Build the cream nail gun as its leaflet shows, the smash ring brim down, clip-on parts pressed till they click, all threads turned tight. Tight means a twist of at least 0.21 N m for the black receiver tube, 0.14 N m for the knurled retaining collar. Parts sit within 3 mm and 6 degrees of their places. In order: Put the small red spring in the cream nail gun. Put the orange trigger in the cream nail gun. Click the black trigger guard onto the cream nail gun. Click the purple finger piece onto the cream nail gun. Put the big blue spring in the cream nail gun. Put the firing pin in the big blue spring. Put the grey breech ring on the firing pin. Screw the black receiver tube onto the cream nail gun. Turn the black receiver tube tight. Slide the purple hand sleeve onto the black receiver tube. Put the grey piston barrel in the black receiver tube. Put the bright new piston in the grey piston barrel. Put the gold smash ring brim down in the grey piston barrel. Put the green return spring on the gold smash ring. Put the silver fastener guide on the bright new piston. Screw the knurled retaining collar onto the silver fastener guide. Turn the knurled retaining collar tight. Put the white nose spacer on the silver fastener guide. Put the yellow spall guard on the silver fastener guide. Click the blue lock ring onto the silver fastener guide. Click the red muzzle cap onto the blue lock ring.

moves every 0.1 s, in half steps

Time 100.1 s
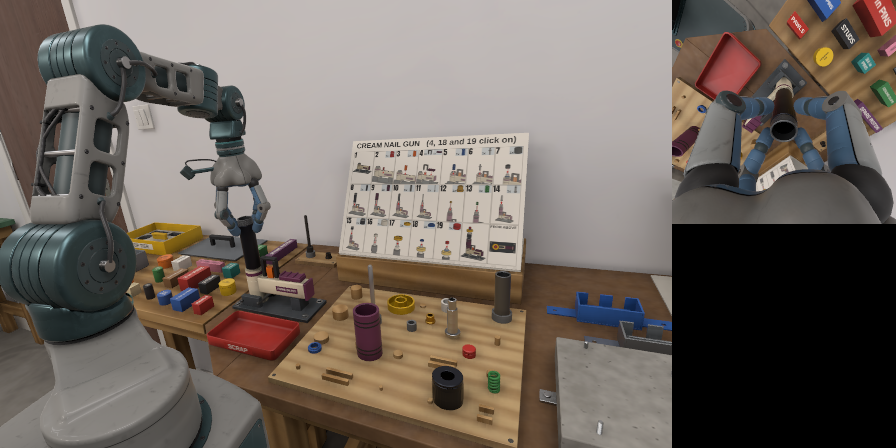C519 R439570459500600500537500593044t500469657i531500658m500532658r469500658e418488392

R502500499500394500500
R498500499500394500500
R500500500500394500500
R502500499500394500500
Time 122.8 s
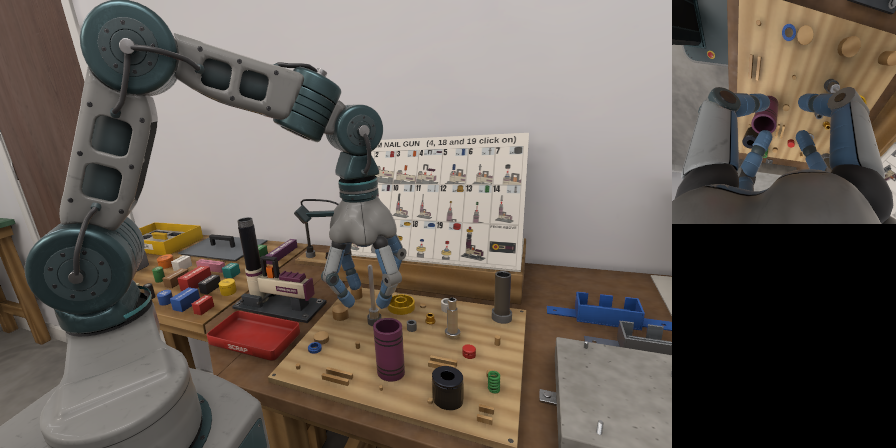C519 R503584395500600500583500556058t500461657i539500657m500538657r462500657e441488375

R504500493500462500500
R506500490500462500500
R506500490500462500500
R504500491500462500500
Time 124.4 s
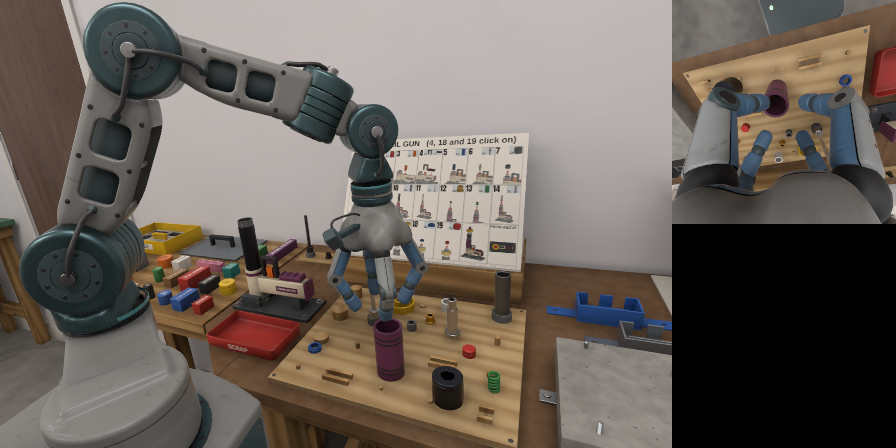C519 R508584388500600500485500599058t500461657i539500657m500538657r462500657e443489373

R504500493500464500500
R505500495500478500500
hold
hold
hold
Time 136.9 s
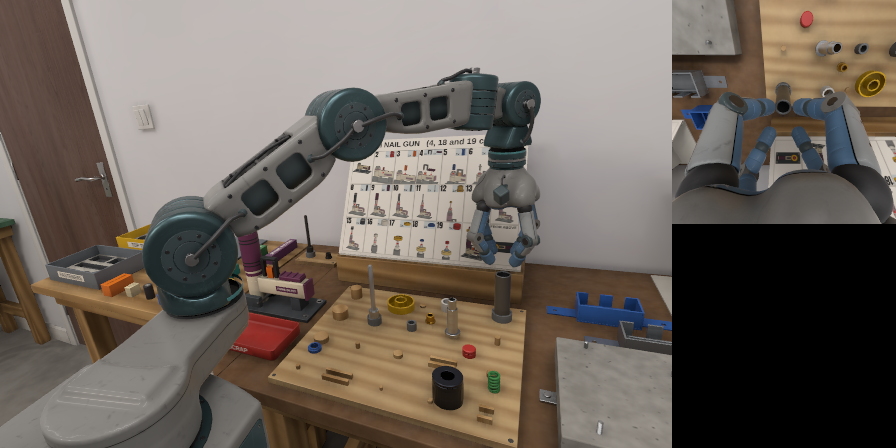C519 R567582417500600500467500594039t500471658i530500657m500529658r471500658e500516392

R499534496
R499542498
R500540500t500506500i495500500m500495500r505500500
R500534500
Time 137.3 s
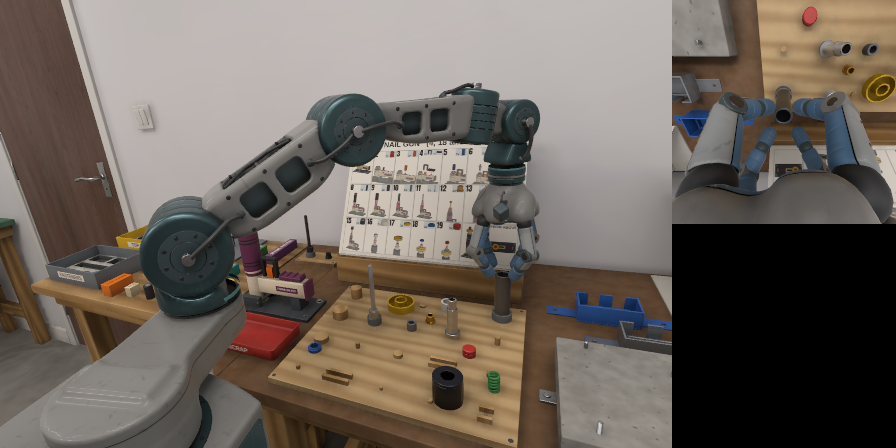C519 R567590416499600500467500594037t500472658i529500658m500528658r472500658e500518392

R500526500t500506500i495500500m500494500r505500500
Rt500506500i495500500m500494500r505500500
R500504500t500506500i495500500m500495500r505500500
Rt500501500i495500500m500497500r505500500
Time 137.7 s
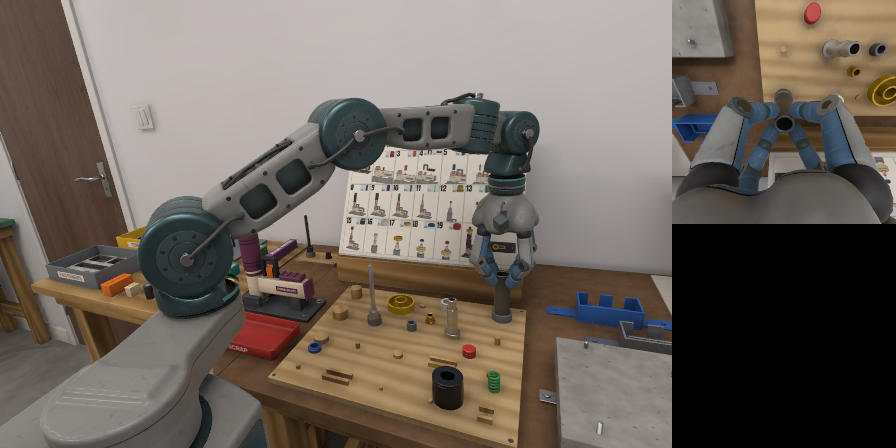C519 R567593416500600500467500594024t500479658i523500658m500523658r478500658e500519392

Rt500503499i499500500r501500500
Rt500506497i495500497m500493496r505500497
Rt500509496i490500495m500488495r510500495
Rt500510495i487500494m500485493r513500494
R498488501i488500495
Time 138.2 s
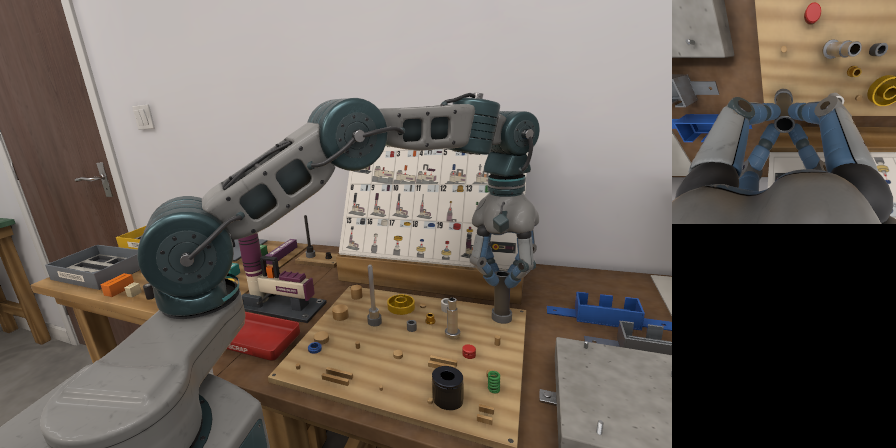C519 R567593416500600500467500594022t500480658i521500657m500522658r479500657e500519392

R498466501
R489438505e485480500
R473414509e473468501
R452408515e457460503
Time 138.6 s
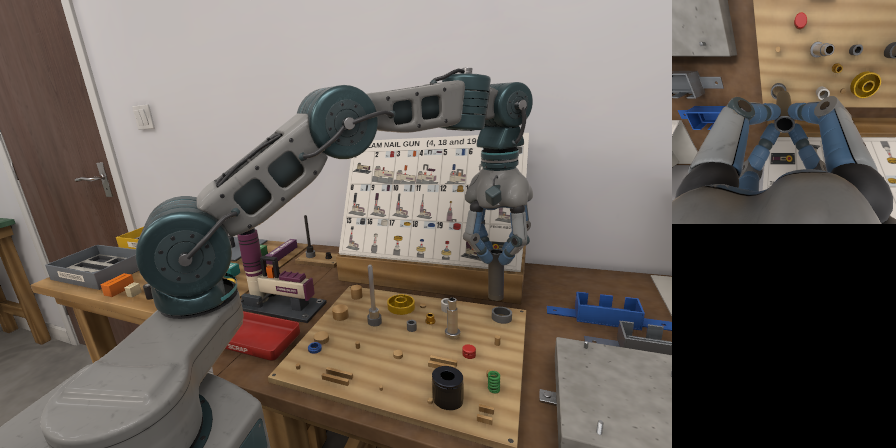C519 R563580418500600500467500594022t500480657i521500657m500522658r479500657e497515392

R439412518
R426424524
R418432528e431444504
R413440529e428448502
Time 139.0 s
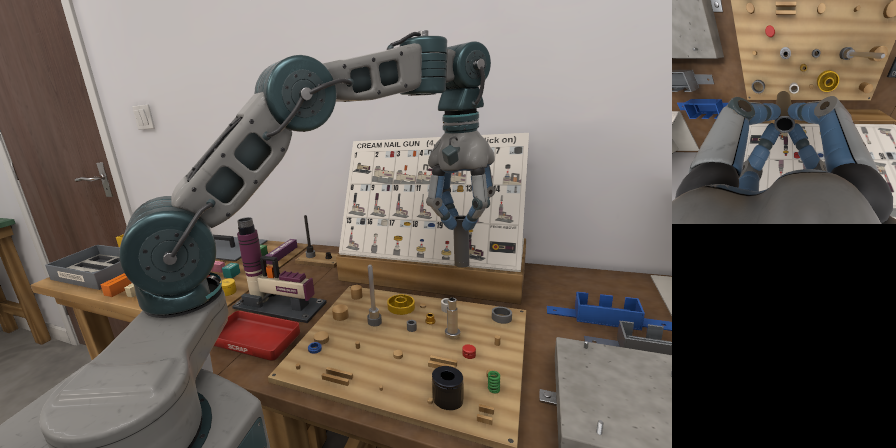C519 R548564423500600500467500594022t500480657i521500657m500522658r479500657e483504393

R410446528
R407452531
R405454531
R405458531e422480504
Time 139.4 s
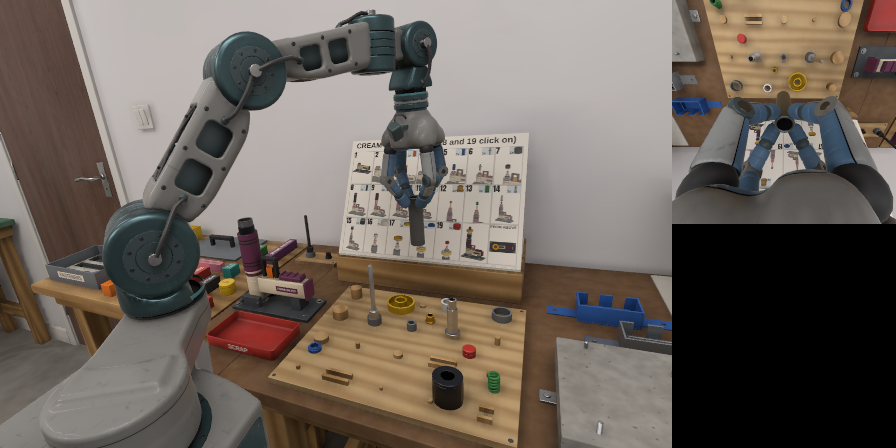C519 R528554429500600500467500594022t500480657i521500657m500522658r479500657e467496393

R405460531e427484505
R403462534
R403464532
R403464532
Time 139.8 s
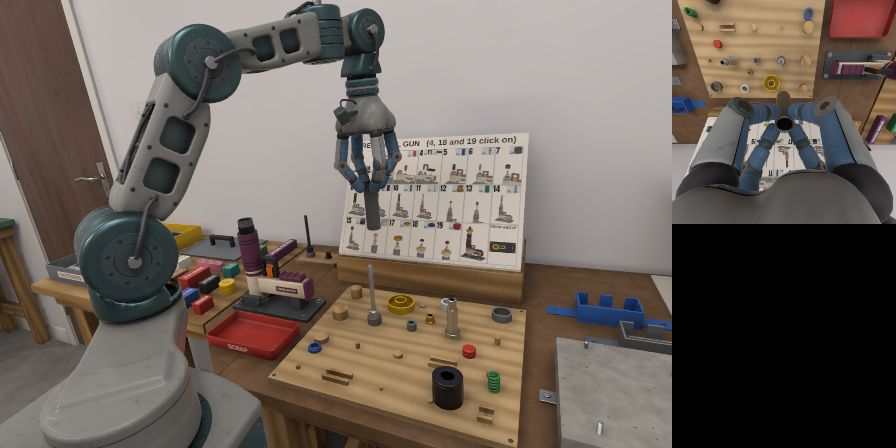C519 R507547436500600500467500594022t500480657i521500657m500522658r479500657e452492393

R401464534
R401464534e467452467
R403464532e485450452
R406464527e494468454
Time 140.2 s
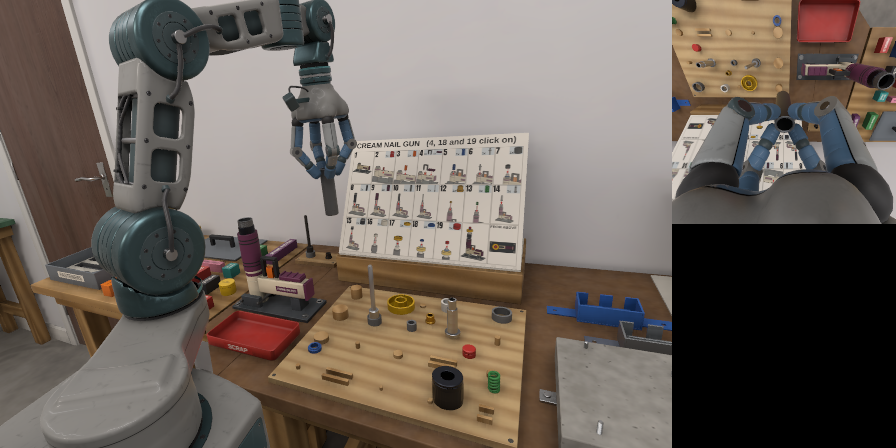C519 R487539443500600500467500594022t500480657i521500657m500522658r479500657e443484388

R400468528e484488477
R397472533
R400470535
R401468534500500500500
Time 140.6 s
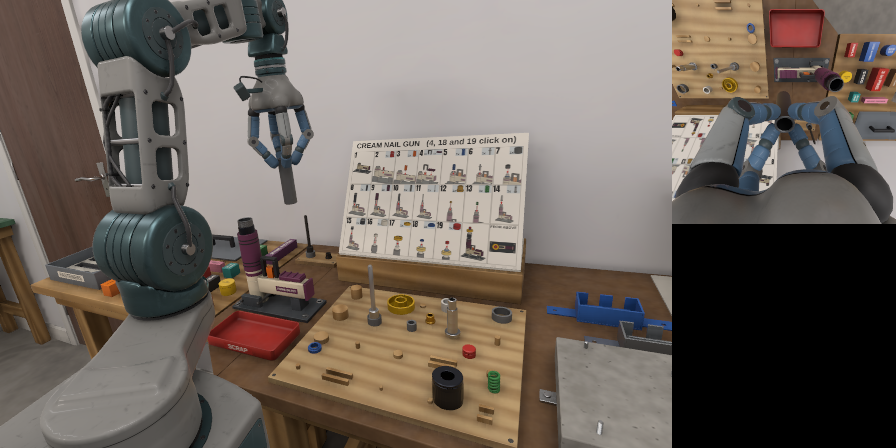C519 R465533450500600500467500594022t500480657i521500657m500522658r479500657e438483385

R401472534
R405478531
R411488530
R426498526
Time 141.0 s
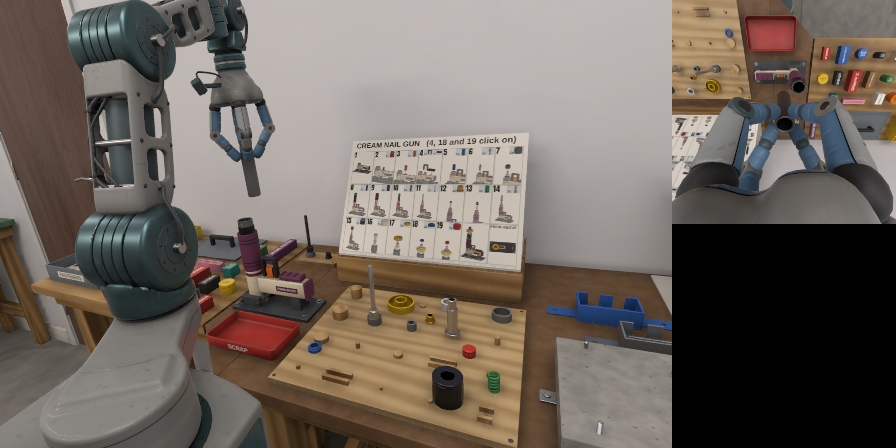C519 R446529457501600500467500594022t500480657i521500657m500522658r479500657e431484388

R445508519
R464514512
R483518505
R494516502t500508497i488501494r512501494
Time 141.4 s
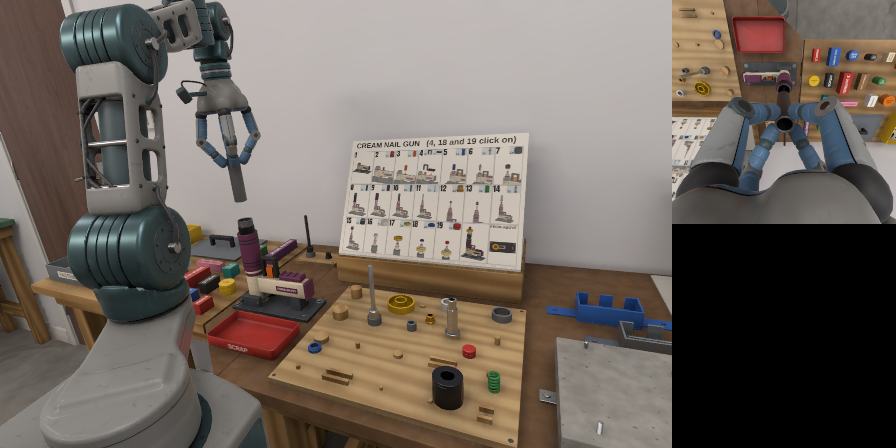C519 R439533459500600500467500594022t500480657i521500657m500522658r479500657e428484390

hold
hold
hold
hold
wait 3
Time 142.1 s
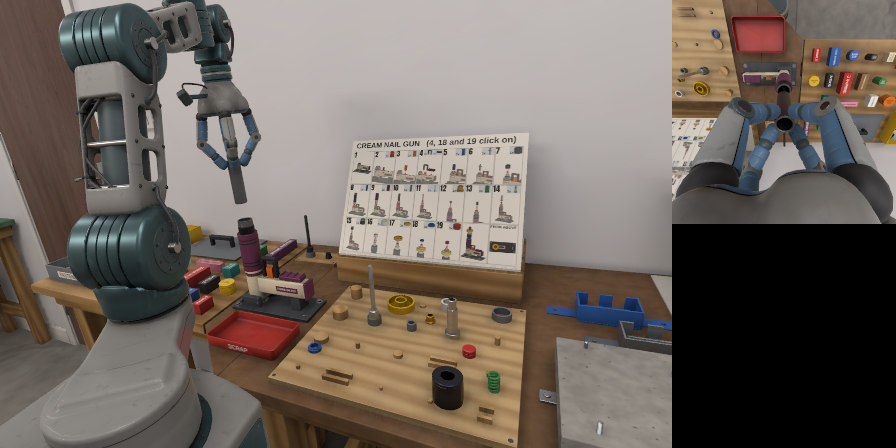C519 R439533459500600500467500594022t500480658i521500657m500522658r479500657e428484389

R500516500
R502532501
R502536499i488501494r512501494
R500532500i488501494r512501494
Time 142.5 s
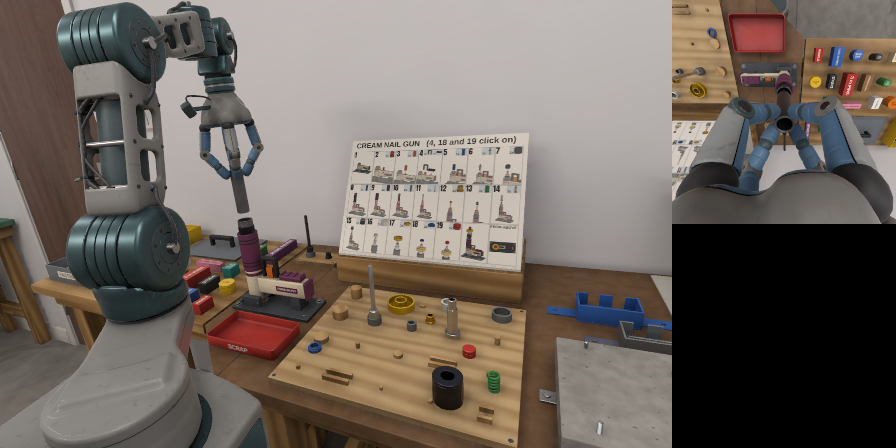C519 R439540459500600500467500594022t500480658i521500657m500522658r479500657e428484389

R500526500i488501494r512501494
R500520500i488501494r512501494
R500518500i488501494r512501494
R499522498i488501494r512501494
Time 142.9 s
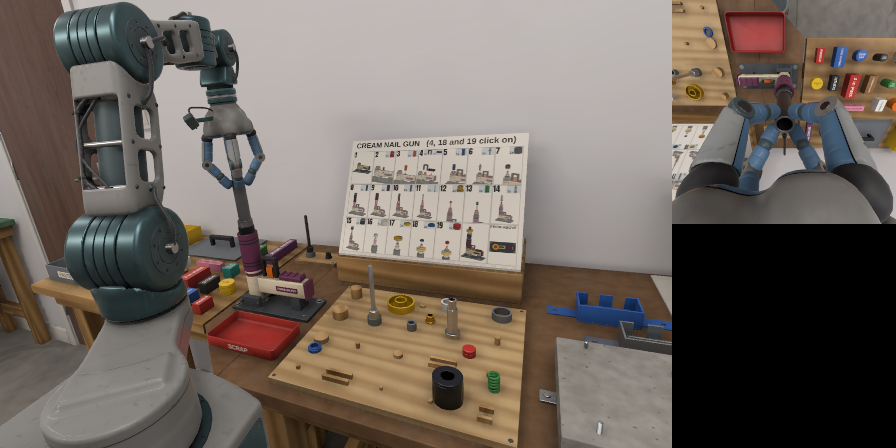C519 R439545459500600500467500594022t500480658i521500657m500522658r479500657e427484388

R499534498i489501494r512501494
R501546498i489501494r512501494
R501552498i488501494r512501494
R501550498i488501495r512501495
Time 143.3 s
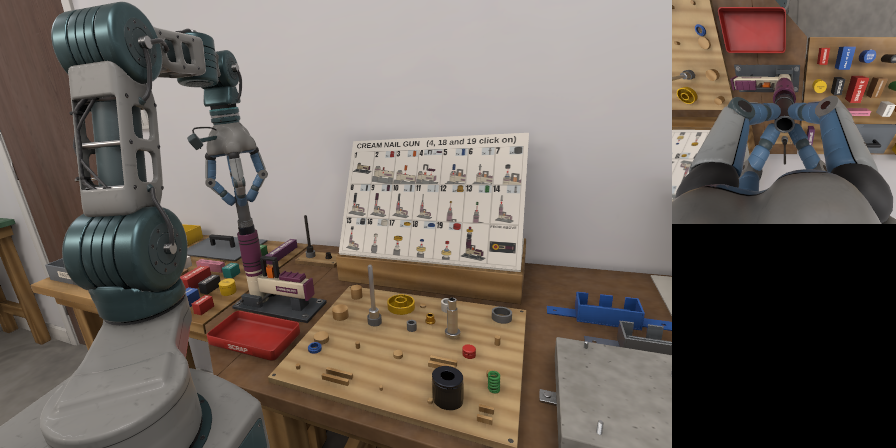C519 R439555459500600500467500594022t500480658i521500657m500522658r479500657e427484388

R501542498i488501495r512501495
R501530498i488501495r512501495
R500522500i488501495r512501495
R500518500i488501494r512501494
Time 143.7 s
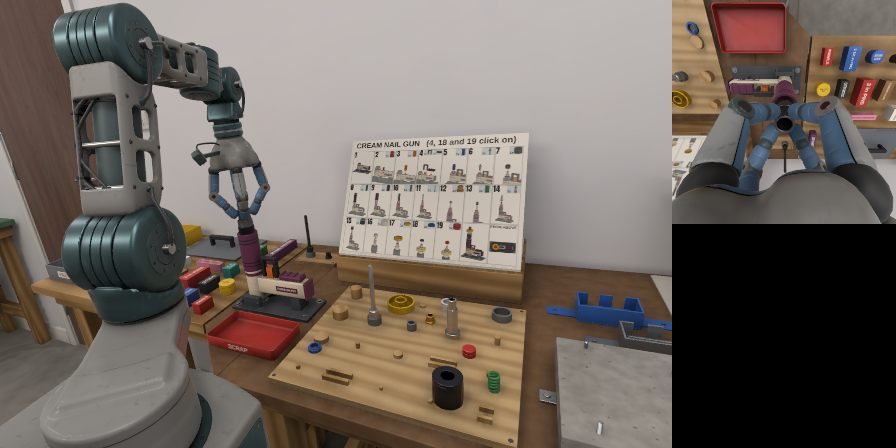C519 R440561459500600500467500594022t500480658i521500657m500522658r479500657e427484388

Ri488501494r512502494
R502502499i489502494r512502494
Ri489502495r512502494
Ri489502495r512502494
R500498500i488502495r512502494
R500500500t500504499i494501498m500492497r506501498
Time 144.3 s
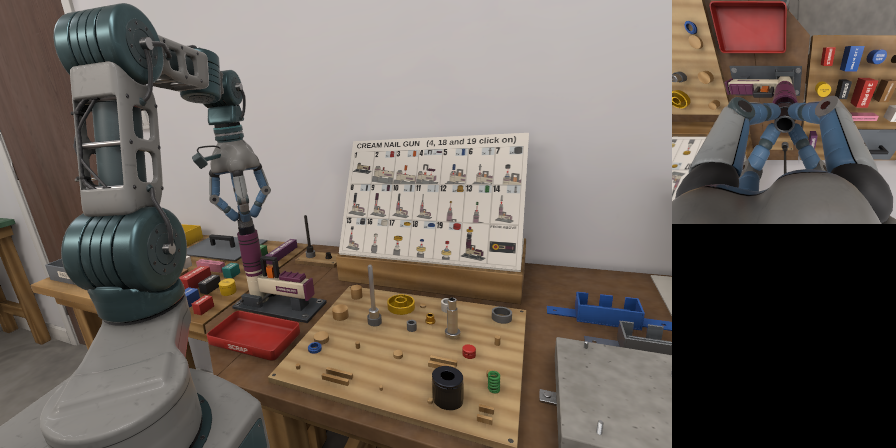C519 R440562459500600500467500594022t500480658i521500657m500522658r479500657e427484389

R500502500t500501500i500500499m500499500r499500500
Rt500498500i502500500m500502500r498500500
Rt500496500i504500500m500504500r496500500
Rt500493499i505500500m500505499r495500499
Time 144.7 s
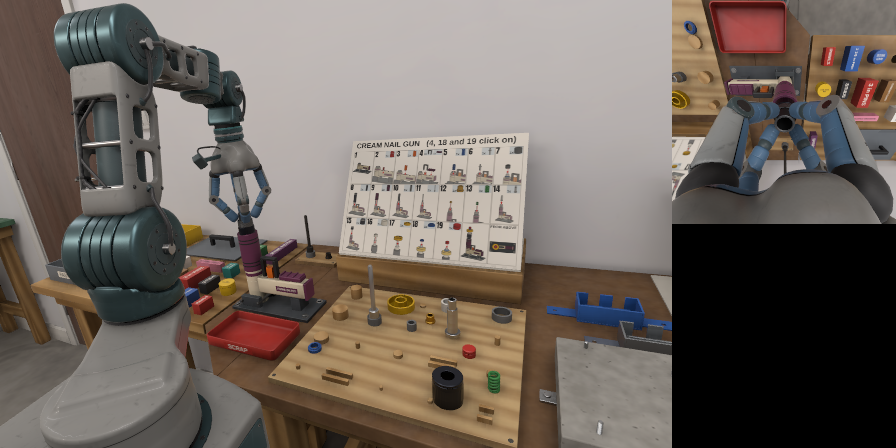C519 R440563459500600500467500594027t500478658i523500657m500524658r477500658e427484389

Rt500495499r496500500
Rt500498499i501500500m500501499r498500500
R500498500
R500482500m500499500
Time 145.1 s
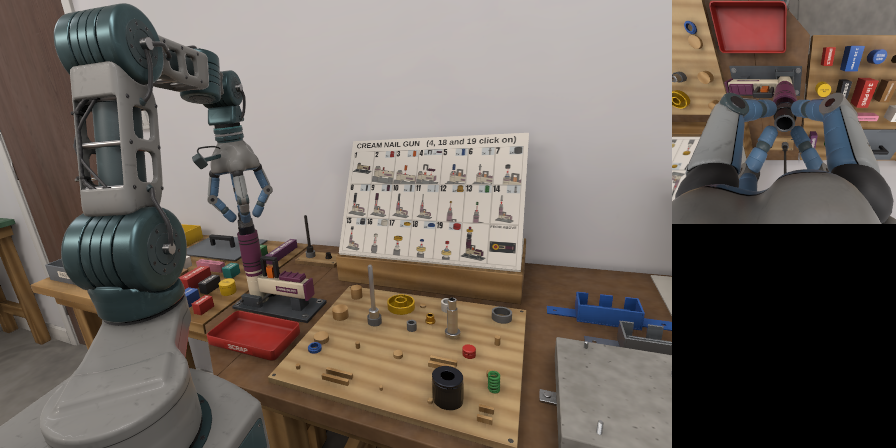C519 R440563459500600500467500594035t500473657i527500657m500527657r473500657e427484389

R501464498t500505500i496500500m500495500r505500500
R507460494i496500500
R516464492t500505500i495500500m500495500r505500500
R538470480t500501499i498500499m500498499r502500499
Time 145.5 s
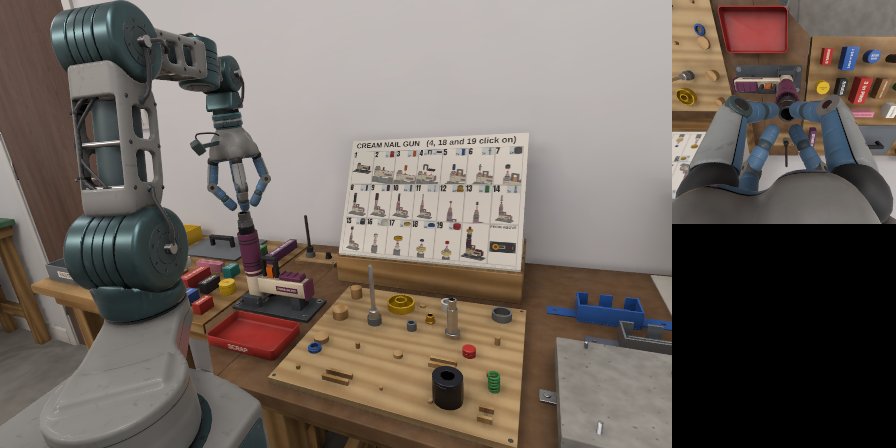C519 R441555458500600500467500594025t500478657i523500657m500522657r478500657e427483387

R560476468t500504498i494500497m500494497r506500497
R580488456t500501499i498500499m500498499r502500499e516496475
R589498452t500503499i495500498m500495498r505500498
R592508449t500505498i492500497m500492497r508500497
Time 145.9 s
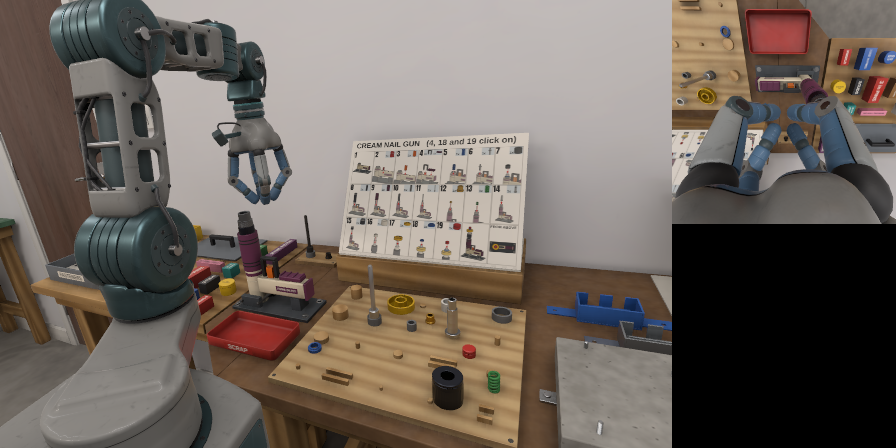C519 R456552450500600500467500594019t500480656i519500655m500519656r482500656e431482382

R592516449t500506498i491500496m500491496r509500496
R590522449
R591524451t500494503i508500504m500508504r492500504
R591526451t500496502i504500503m500504503r496500503
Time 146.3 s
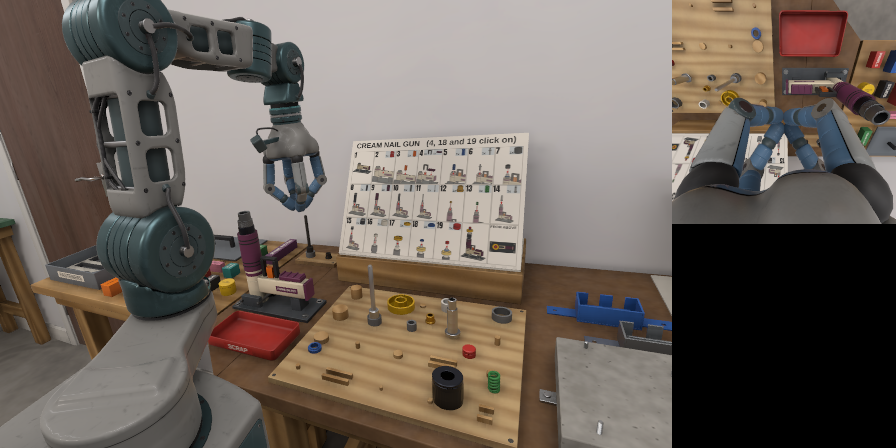C519 R476556439500600500467500594009t500485655i513500653m500513654r487500653e437482378

R590528449t500495503i508500504m500508504r492500504
R588530450t500501500i499500500m500499500r501500500
R585532453t500499501i503500502m500503502r497500502
R578534457i502500501m500502501r498500501
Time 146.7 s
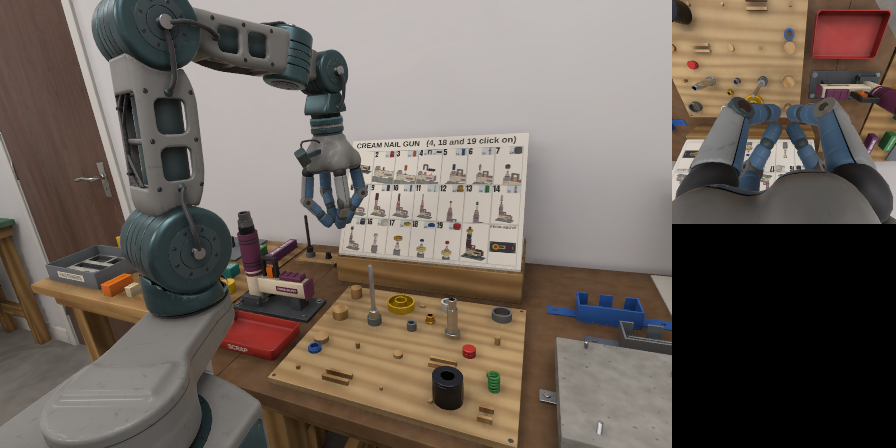C519 R495563428500600500467500594018t500481657i518500656m500518657r482500657e445482378

R567534464m500502501
R547536473
R529536484
R513534493
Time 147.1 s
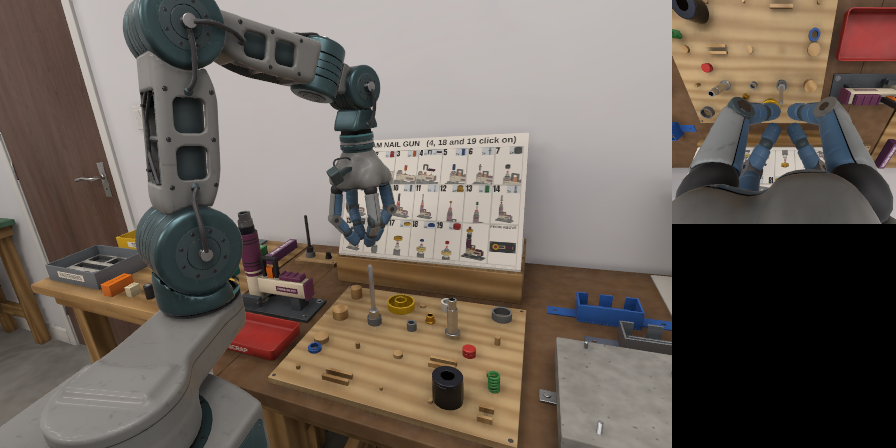C519 R505570423500600500467500594020t500480657i520500657m500520657r480500658e452483379

R503528497
R500516500
hold
hold
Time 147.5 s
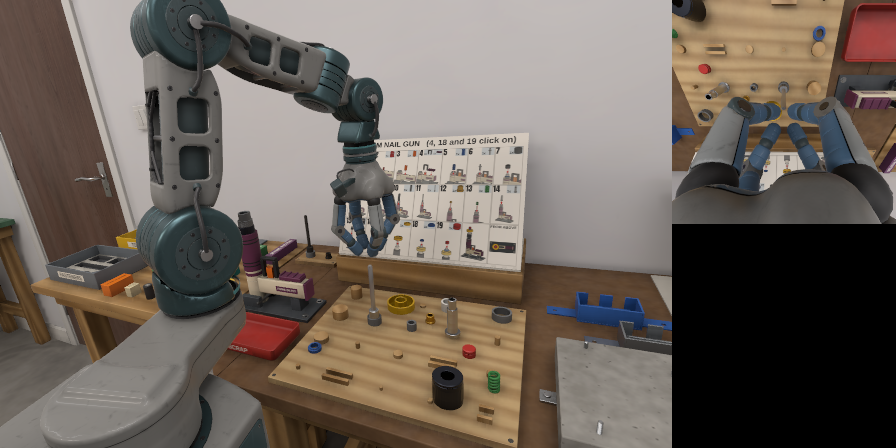C519 R506574422500600500467500594020t500480657i520500657m500520657r480500658e453483380

hold
R500516500
R499534498
R501548498
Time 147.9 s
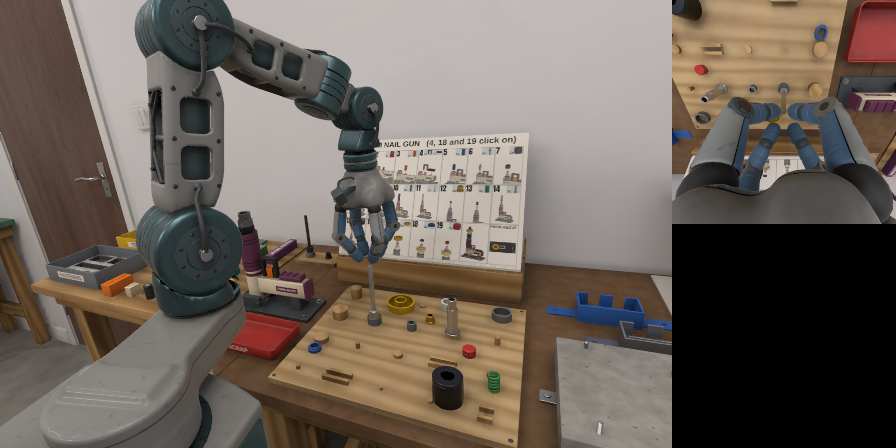C519 R506579422500600500467500594020t500480657i520500657m500520657r480500658e454483381

R500554500
R500550500
R500542500t500505500i495500500m500495500r505500500
R500530500
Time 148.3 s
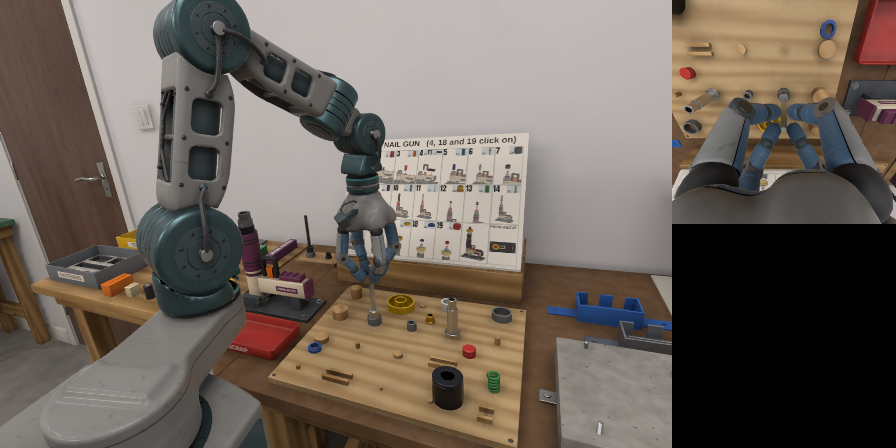C519 R506589422500600500467500594016t500483658i518500657m500518658r482500658e458484384

R500522500t500505500i495500500m500495500r505500500
R500512500t500505500i495500500m500495500r505500500
Rt500505500i495500500m500495500r505500500
Rt500505500i495500500m500495500r505500500
